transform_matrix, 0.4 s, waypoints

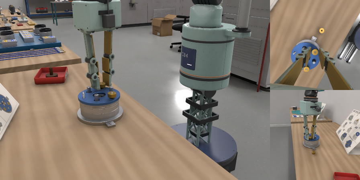R 802 385 948, 0 0 -100, -96 -28 0, 33. Camera 1084 1135 1231, -44 -82 -37, -88 48 -1
matrix: 0.283 -0.959 0.000 0.802 -0.959 -0.283 0.002 0.385 -0.002 0.000 -1.000 0.948; gripper: 0.033

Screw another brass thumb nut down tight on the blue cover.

matrix: 0.804 -0.595 -0.001 0.802 -0.595 -0.804 0.001 0.385 -0.001 -0.001 -1.000 0.948
